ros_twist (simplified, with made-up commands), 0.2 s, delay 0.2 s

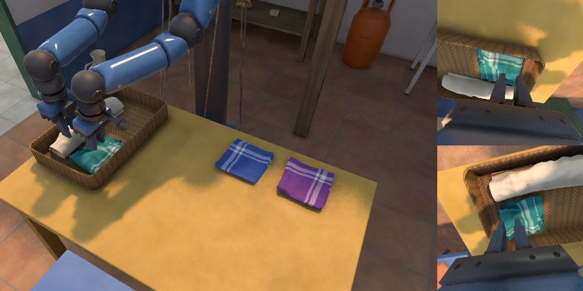R 615 -63 130, -1 0 -100, -100 0 1, 21. L 614 36 130, -3 -24 -97, 100 1 -3, 21. Base. Camera 1028 649 810, -61 -32 -72, -48 88 2

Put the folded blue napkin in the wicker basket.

right_twist: {linear: {x: -0.224, y: 0.018, z: -0.002}, angular: {x: 0.00, y: -0.02, z: 0.00}}
right_gripper: {position: 0.035}
left_twist: {linear: {x: -0.221, y: 0.021, z: -0.002}, angular: {x: -0.01, y: -0.02, z: 0.01}}
left_gripper: {position: 0.035}
cmd_vel: {linear: {x: 0.000, y: 0.000}, angular: {z: 0.00}}
